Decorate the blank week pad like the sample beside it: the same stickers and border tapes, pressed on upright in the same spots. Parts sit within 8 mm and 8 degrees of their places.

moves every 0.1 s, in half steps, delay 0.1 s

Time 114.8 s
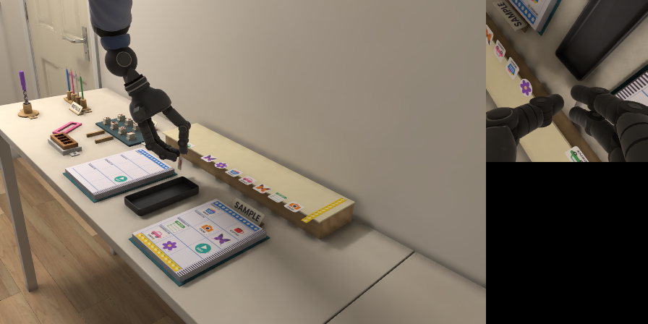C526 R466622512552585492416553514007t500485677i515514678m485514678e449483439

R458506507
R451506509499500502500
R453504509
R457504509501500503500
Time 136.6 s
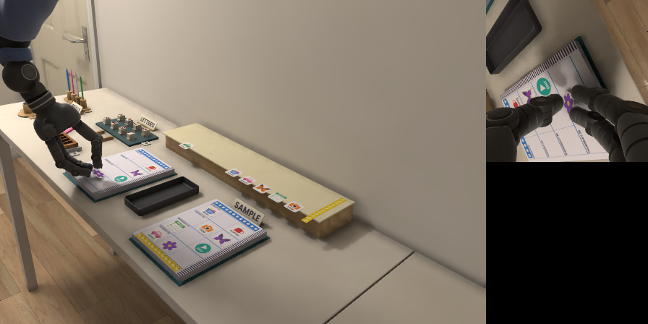C526 R411630500549587506414550489007t500484677i515514678m485514678e438481458

R482512502
R485508501
R487504500
hold
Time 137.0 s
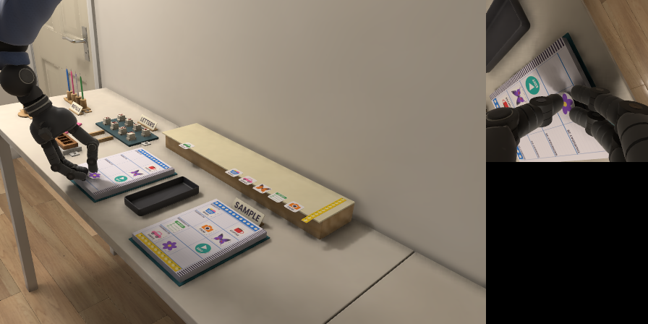C526 R408633500548588505413548488007t500484677i515514678m485514678e437484461

hold
hold
hold
R495502502499508508500
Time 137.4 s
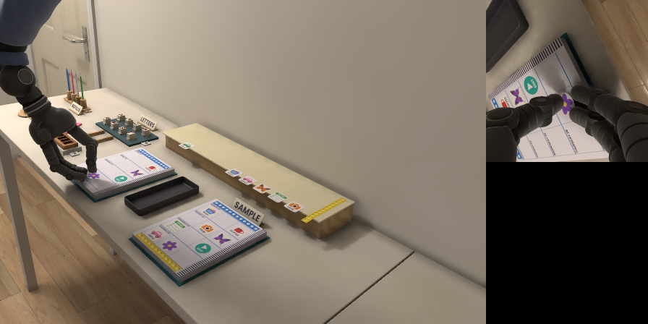C526 R408633500548588505413548488007t500484677i515514678m485514678e437484461

R494506506499516516500
R498506506496518524500
R505504504493516532500
R506500502494514536500
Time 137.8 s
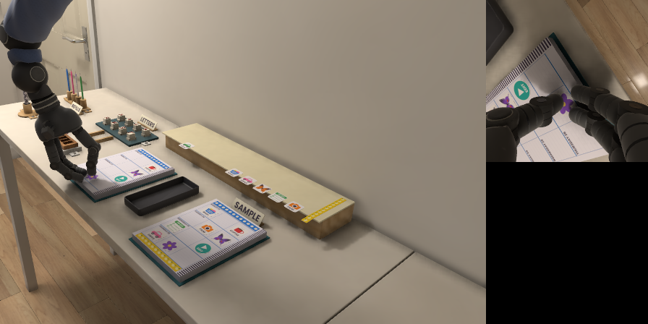C526 R407635500535594499406535497007t500484677i515514678m485513677e442486454

R508500501495512534500e542510419
R506500502498510525500m500502501e528508442
R501500503499508516500
R499500502499504508500m500502502
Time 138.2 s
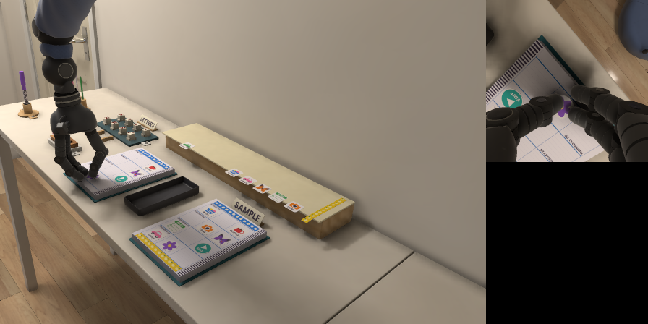C526 R409635500514599494401514505006t500484677i515514678m485513677e450487438

Rm500503502
hold
hold
Rm500504502
hold
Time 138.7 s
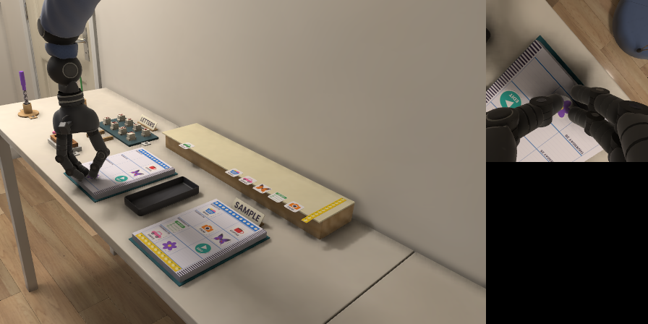C526 R409635501511599494401512506006t500484677i515514678m485513678e451488436

hold
R496500499500498500500m500505502
R498500499498490499500
R500500500498480499500
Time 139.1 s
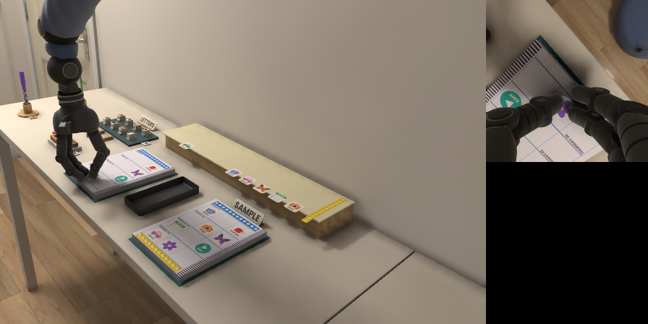C526 R409635501511599494401512506006t500484677i515514678m485513678e451488435

R499500502500474500500m500505502
R497500501500476500500
R498500499498486499500m500506502
hold
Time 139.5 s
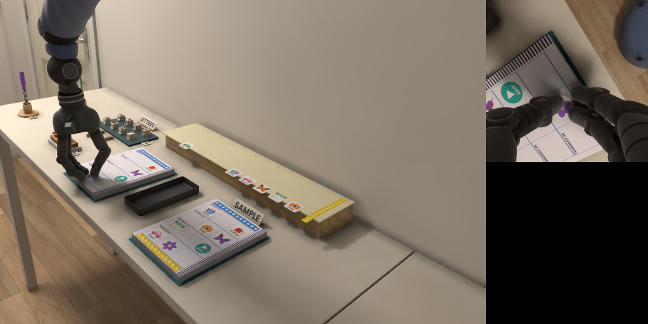C526 R409635501512599496401511490007t500484677i515514678m485513678e451487435

hold
hold
hold
hold
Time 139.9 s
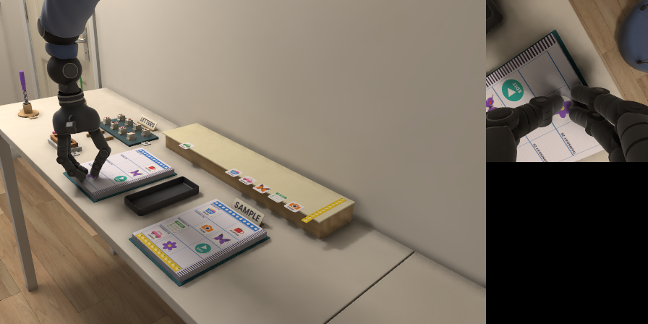C526 R409635501512599495401511488007t500484677i515514678m485514678e451487435

Rm500505502
hold
hold
hold
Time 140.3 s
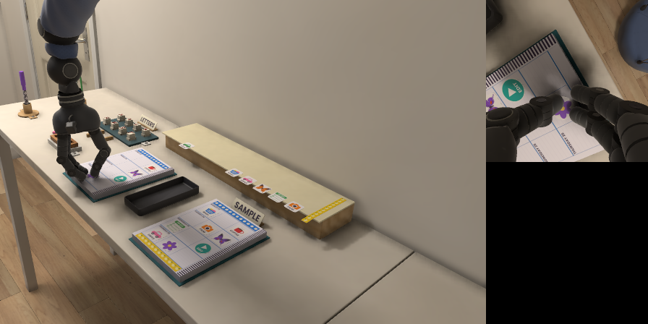C526 R409635501512599495401511488007t500484677i515514678m485514678e451487435

hold
hold
R497500501500504500500
R497500501499510504500
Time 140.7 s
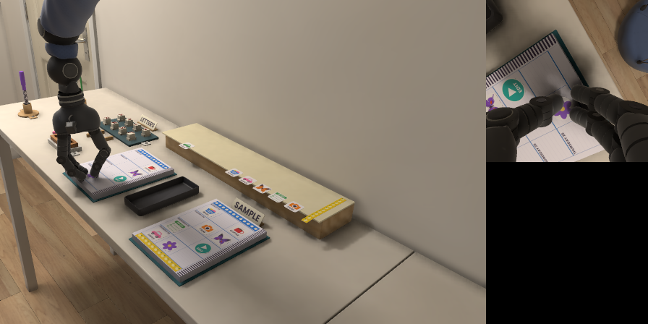C526 R409635501512599495401511488007t500484677i515514678m485514678e451487435

R498500499498510506500
R498500499498506506500
Rm500503501
R497500501
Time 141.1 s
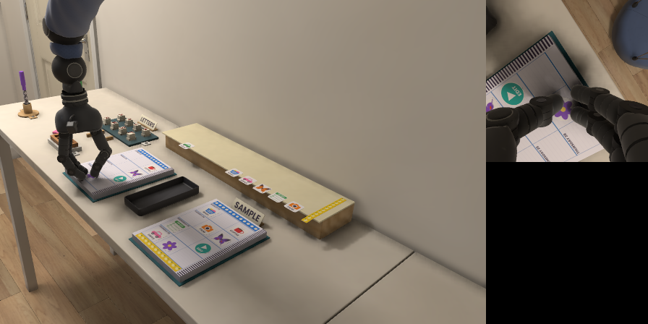C526 R409635501508600494400507494008t500484677i515514678m485516679e452488433

Rm500502501
hold
R496500499500502500500m500501501
R496500499500508500500
R496500499499514497500m500501501
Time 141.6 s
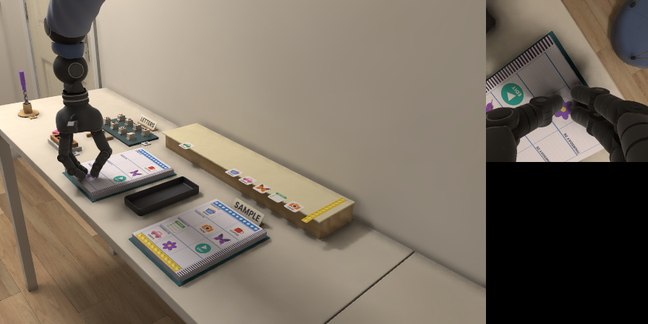C526 R409635501507600494400507495008t500484677i515514678m485516679e453488432

R494500498499518497500
R494502498500518500500m500500501
R496502499500510500500m500501500
Rm500501500
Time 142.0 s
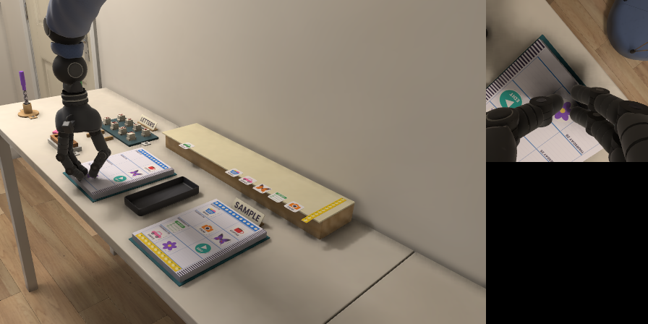C526 R409635501506600494400507507007t500484677i515514678m485515679e453490432

Rm500501500
hold
hold
hold
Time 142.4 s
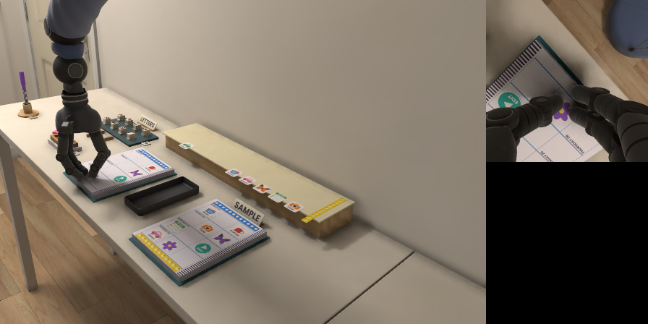C526 R409635501506600494401507508007t500484677i515514678m485514678e453490432

R497496501
hold
R496496505
R496496507m500499500
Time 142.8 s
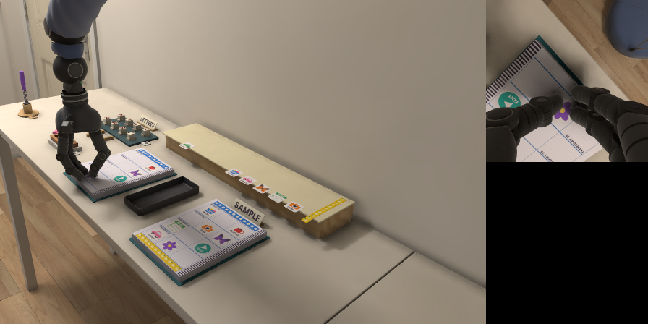C526 R409635501506600493401507508007t500484677i515514678m485515678e453490432

R496498505
hold
hold
R498498499
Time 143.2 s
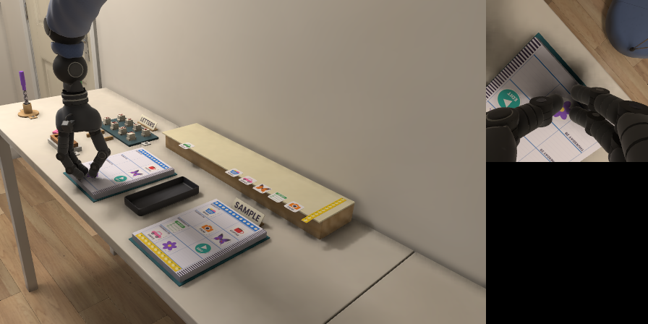C526 R408635502507600493401507508007t500484677i515514678m485514678e453490433

hold
R497498501
hold
R499500502500502506500e503502491
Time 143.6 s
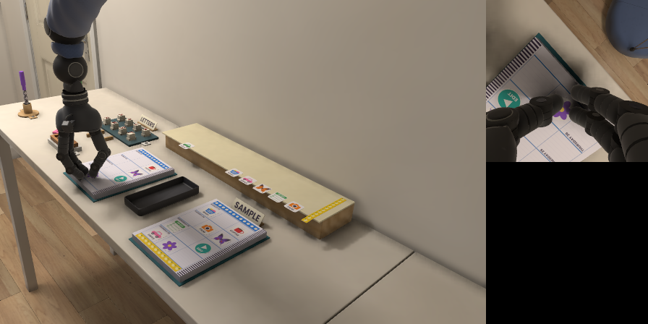C526 R408635502507600493401507508007t500484677i515514678m485514678e453490433

R502500501500502513500e511508474
R503500499499500515500m500501500
R503502499500500513500t500497500i500504501m500505500
R497504501501502509500t500494500i500506501m500507500
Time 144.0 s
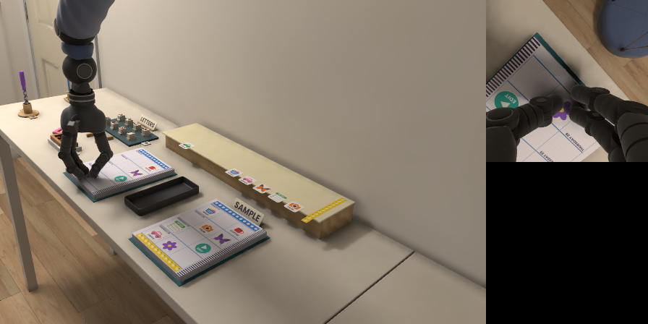C526 R409635502498600493400499508007t500485677i515514678m485514678e454491429

R493504502499502508500t500492500i500505500m500507500
R491504501499500508500t500491501m500504500
R492500499500500506500m500501500
R496492501501500504500t500494501m500499500
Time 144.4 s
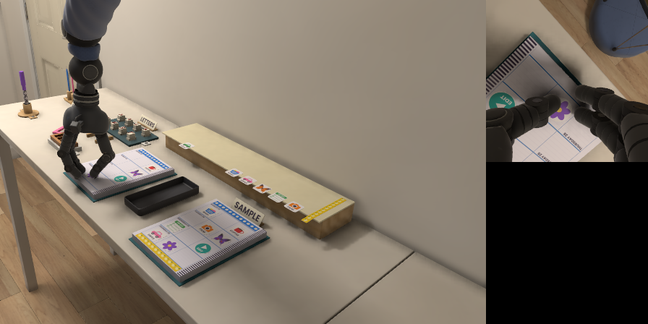C526 R408635502492599493401493509017t500480675i515519678m485520678e456492426

R497486501501500504500t500495501
R496486501503500503500t500499501
R492492504504500501500t500503500
R489498515506500500500t500504500
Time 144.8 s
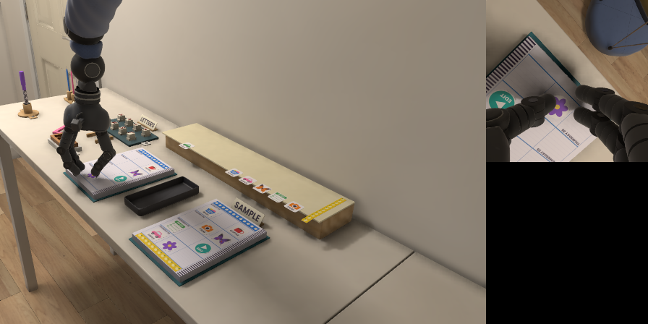C526 R408633502490599495401490509022t500475677i515519678m485520678e456492423

R484502522508500501500
R486510516506500500500
R491518508504500499500
R496512501
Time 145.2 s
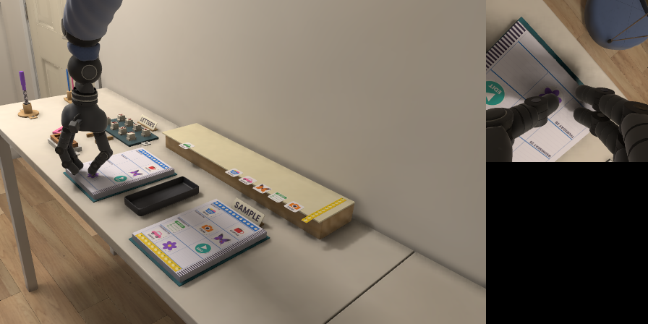C526 R406635506490599499401490509018t500479676i515519678m485520678e457494423

R496508501502500501500
hold
Rt500497502
R496504501t500501502i500497500m500496500
R494492500t500503500i500496499m500495499e501494496
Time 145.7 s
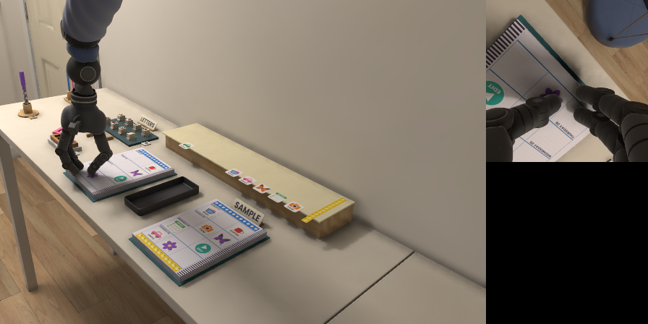C526 R406635506490600501401490509015t500481675i515519678m485520678e457495423

R494476500501498498500t500512495i500488496m500488496e499480496
R516458497503496492500t500521490i500483493m500483493e498462489
R544448494505494487500t500514494i500488496m500488496e500454477
R572454493504492482500t500490505i500507503m500507503e501454471
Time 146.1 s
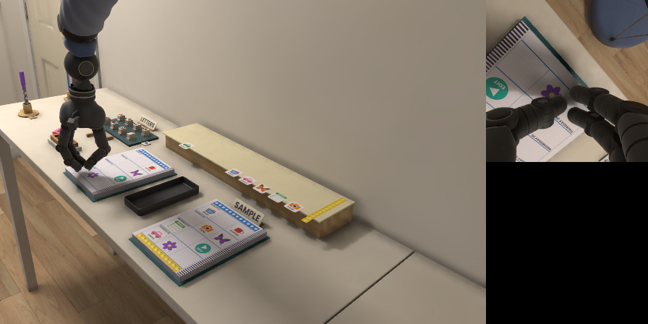C526 R407631506493600501401493507000t500493672i515509674m485508675e456490422

R588468490505490480500i500509504
R596478491505488479500
R599484489504488476500
R599486489505490474500e501478471
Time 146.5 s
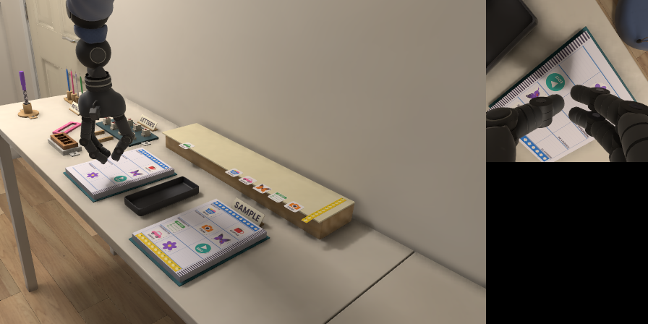C526 R426623503507600505400507499008t500484676i515514677m485514677e457481414

R601488490506490475500e503482467
R599488489506488475500e506492464
R597490489506488477500e512516451
R599494487506490477500e517538443
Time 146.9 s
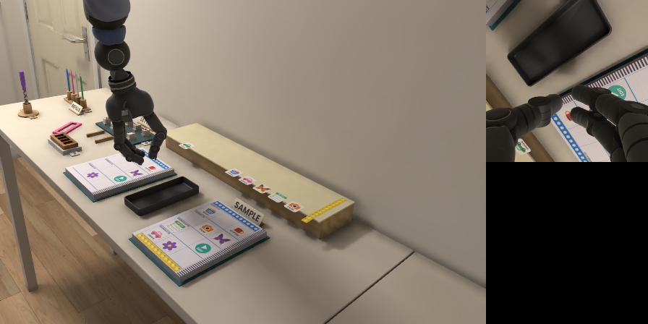C526 R450621501524597511403525491010t500483676i515515678m485515678e458477407

R601496488506490475500
R601494490507488473500
R596494492507488473500e513544443
R591496493508488471500e513550437
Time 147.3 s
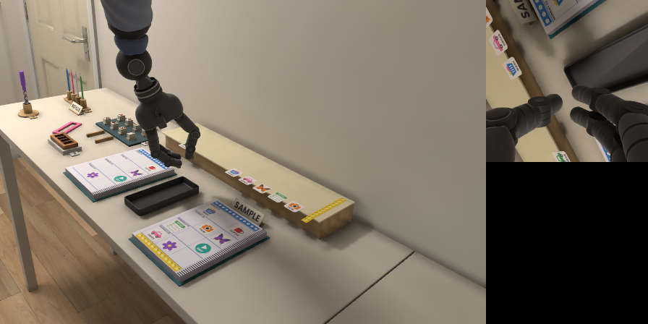C526 R473620499539590517410541485010t500483676i515515678m485515678e460482396

R583502492508488471500e509542448
R563518496508494471500e510564459
R539536498509500473500e511580474
R521538501506502481500e504558489
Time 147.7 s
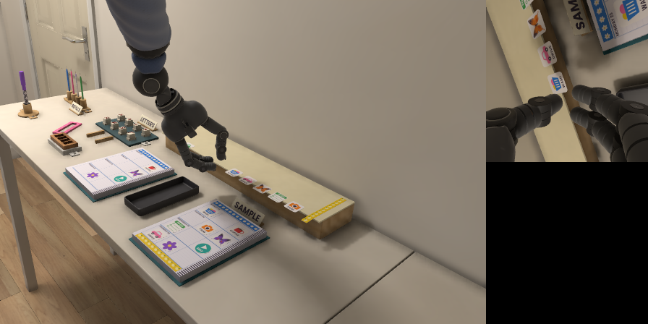C526 R492621497555580525422559481010t500483676i515515678m485515678e463492385

R512528502505502487500
R504514501
R497504501501500496500
hold
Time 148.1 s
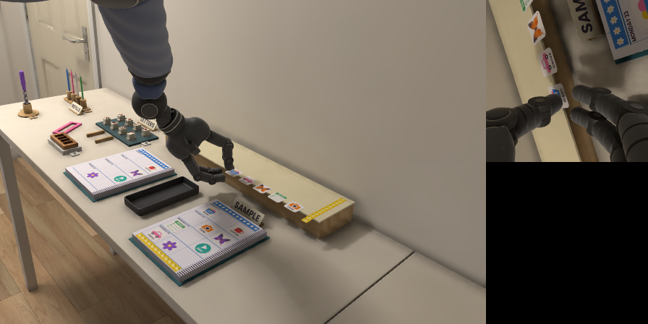C526 R496628497563573526428567483010t500483676i515515678m485515678e464501385

hold
R500496500502498501500
R504496499
R504496499
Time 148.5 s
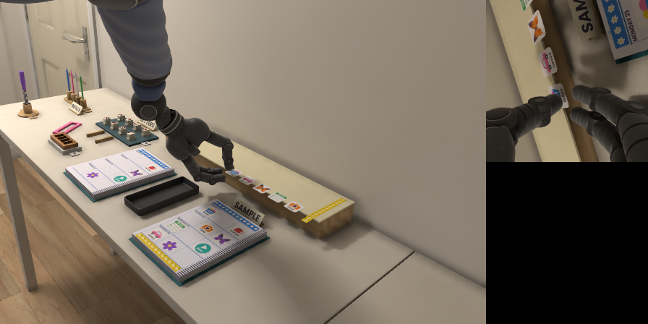C526 R496628497563573527429568483010t500483676i515515678m485515678e464501384

R502494501
R499492502
R499490502
R500490500
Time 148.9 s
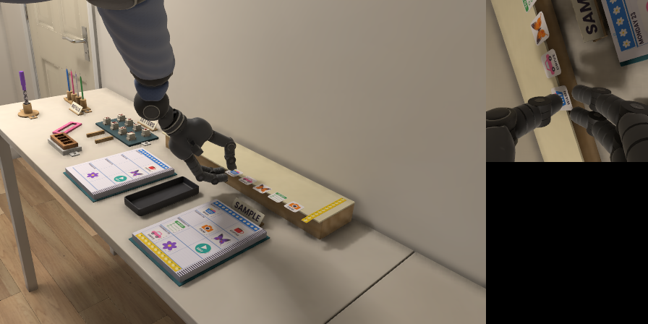C526 R498627497563573528428568483010t500483676i515515678m485515678e464500383

R502492501
R502492501
R499490502
R499484502
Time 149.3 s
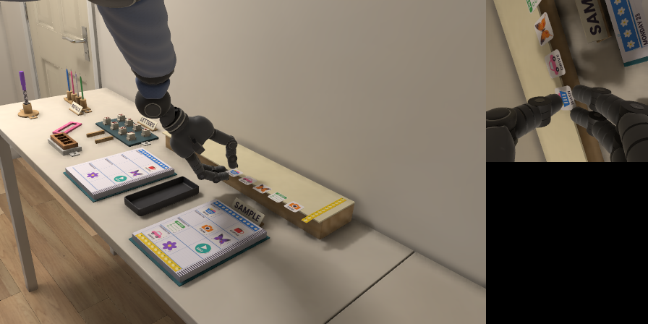C526 R499626497563573528428568483010t500483676i515515678m485516678e463500382

R498478499
R496470499
R496462501
R493454502e497472497
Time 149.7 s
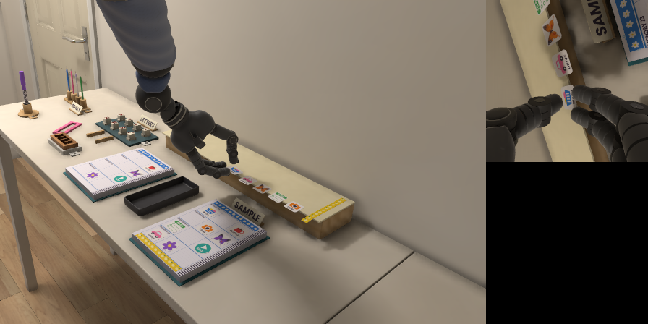C526 R499622497563573528428568483010t500483676i515515678m485516678e463498381

R487452500i500501500
R470458500499500504500t500504498i500498499m500498499
R455468502496500505500t500502500i500499500m500498500
R444482510496508507500t500505498i500497499m500497499
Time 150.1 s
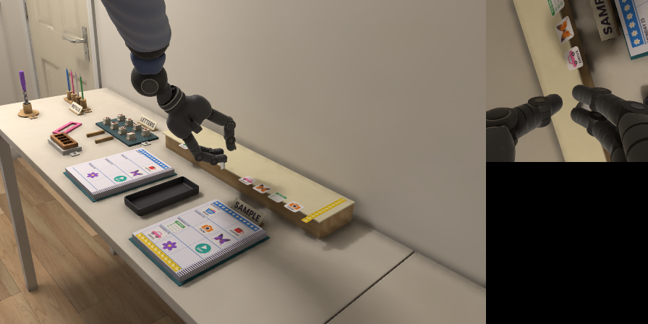C526 R496612497562574528428567483009t500483676i515515677m485516678e463491380

R436496527496516507500t500508497i500494498m500493498
R427504547494520506500t500499501i500500501m500500501e492498618
R423508558493524508500t500501500i500499500m500499500e484502638
R423510565493526508500t500495503i500503502m500503502e477504642
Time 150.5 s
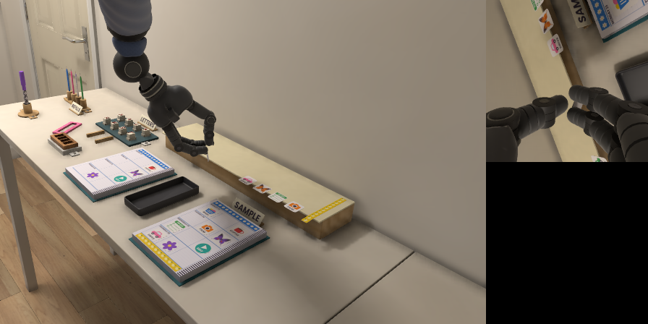C526 R482611502560577521423563488000t500490674i515511676m485511677e462489396

R422512567494524506500m500502501
R424514567494524506500t500497501
R429516565493524508500m500501500e459516626
R434516558496520507500e454496615
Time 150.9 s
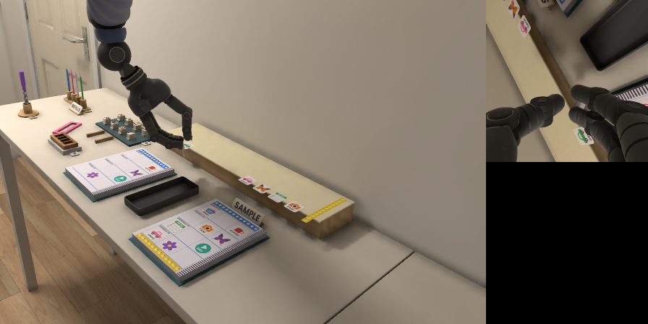C526 R467614516558581507419558500006t500485677i515514678m485513678e456491425

R442516548496518505500e449476607
R451518538496516505500e446470598
R457520534496512505500e452480579
R466518524497510503500e460486560
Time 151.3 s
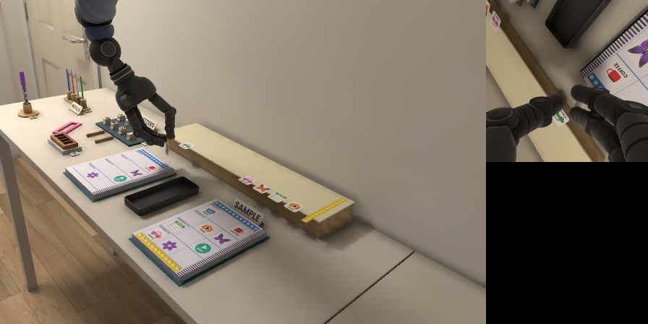C526 R454619527555584496417555510007t500485676i515514678m485514678e444486450

R477512518499508502500e467484546
R488506511499504502500e480492527
Re496502507
hold
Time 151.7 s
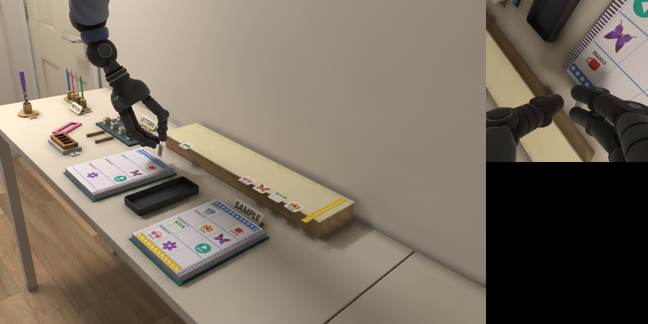C526 R449622531553585492417553515007t500485676i515514678m485514678e437483460

hold
hold
hold
R482500502
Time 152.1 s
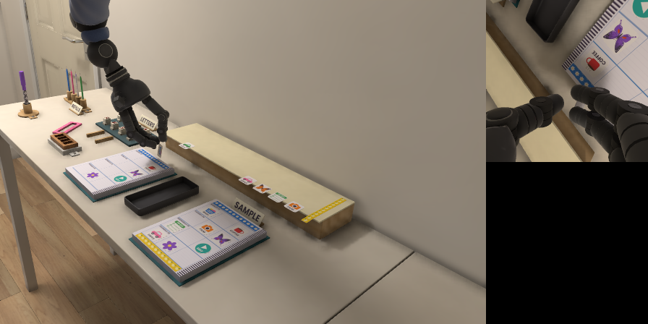C526 R449622531552585492416553514007t500485676i515514678m485514678e437483460

R469502504499500502500
R458506507e478492528
R453506509499502502500e466478539
R453504509499500502500e472488533
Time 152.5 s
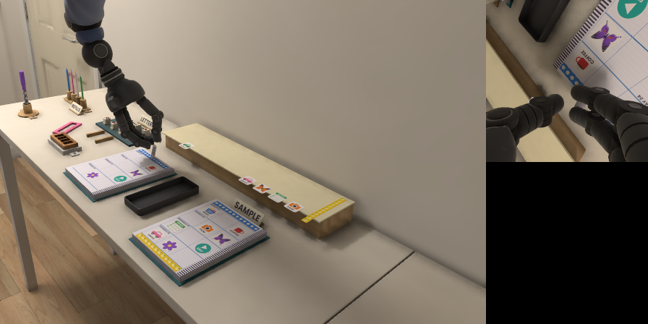C526 R444623532552585492416552514007t500485676i515514678m485513678e434482463

R457504509499500504500
R462508506
R466510505501500503500
R468514506501500503500
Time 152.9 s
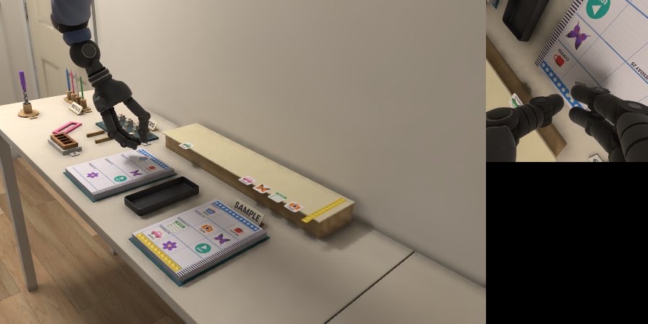C526 R435625533550586491415551514007t500485676i515514678m485514678e430481469

R468514506
R470516507499500502500
R473520506501500503500
R480520504
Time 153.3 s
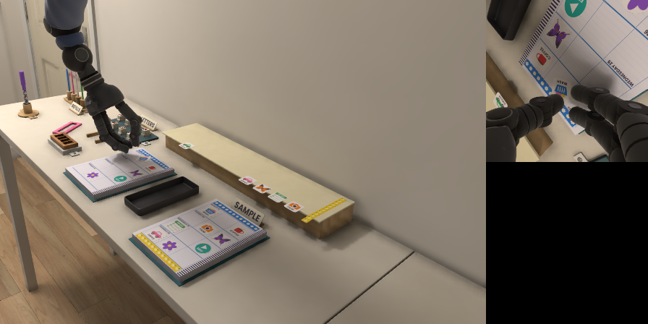C526 R428629535549587491414549515007t500485676i515514678m485514678e428484472

R485516501
R489508501
hold
hold
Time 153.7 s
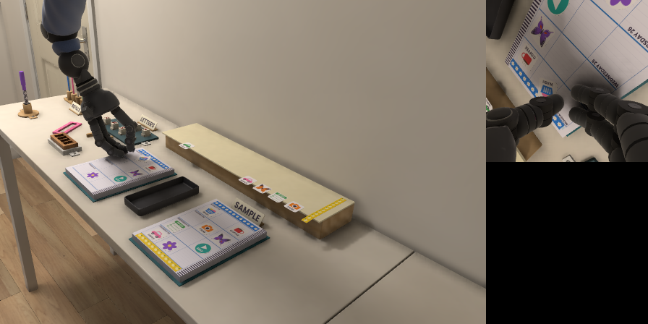C526 R425633535548587492414549515007t500485676i515514678m485514678e427487474

hold
R497486501499500502500
R499476502
R504480499502502511500e520486473
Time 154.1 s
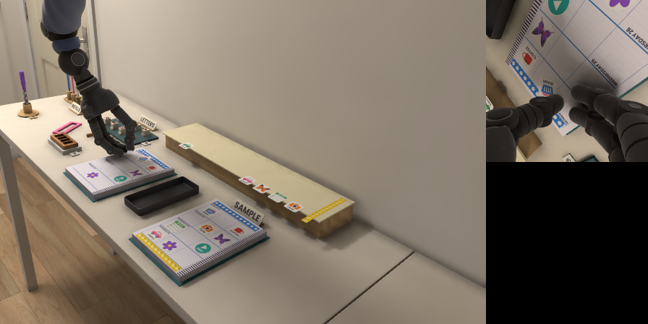C526 R425631535547588492414548515007t500485676i515514678m485514678e428487473

R510490497504504520500e541496448
R519496494506506527500e555508430
R528500493508506532500
R537498491508506532500
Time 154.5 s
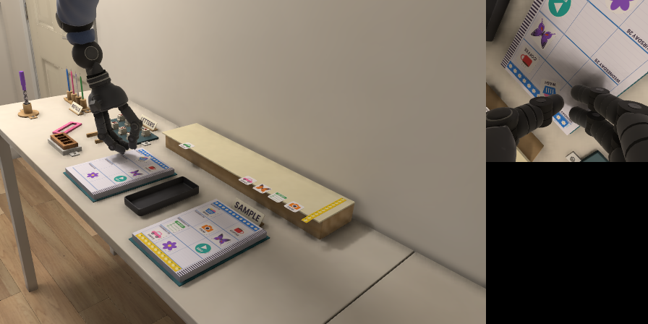C526 R428630535532594494408533519007t500485676i515514678m485514678e435485463

R539496490508506532500
R537496491507504534500
R535500491507504534500
R530502491508506532500
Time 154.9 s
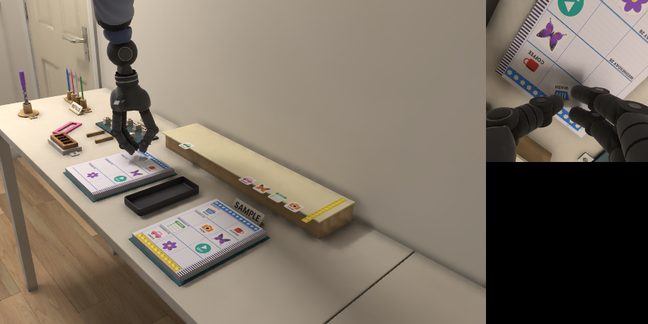C526 R436630533507600498403508524007t500485676i515514678m485514678e447489445

R525502494509506530500
R514508496507504523500
R507512498504502518500
R500514500502500511500
